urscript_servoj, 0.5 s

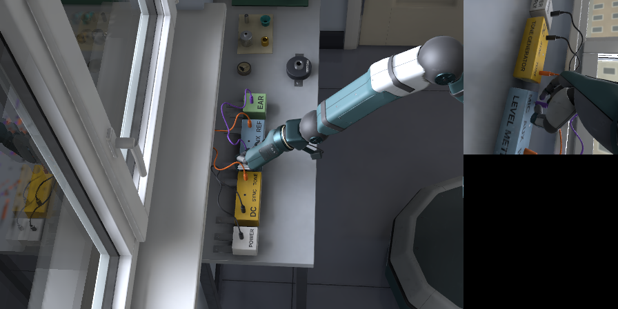R joints -12 34 107 -17 -59, 700 109 49, 57 -41 -71, 58 81 0, 6, tips 17 32 107, 18 62 108, 7 43 70. Torso joints 478. Camera 400 1032 1766, 17 -46 -87, -97 -22 -7
servoj([-0.2008, 0.5998, 1.8628, -0.2892, -1.0247])
rq_move(240)
set_thumb([0.017, 0.032, 0.107])
set_index([0.018, 0.062, 0.108])
set_middle([0.007, 0.043, 0.070])
set_torso([0.478])

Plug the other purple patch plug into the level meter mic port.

servoj([-0.1986, 0.5948, 1.8586, -0.2823, -1.0276])
rq_move(231)
set_thumb([0.018, 0.030, 0.106])
set_index([0.018, 0.064, 0.108])
set_middle([0.005, 0.044, 0.078])
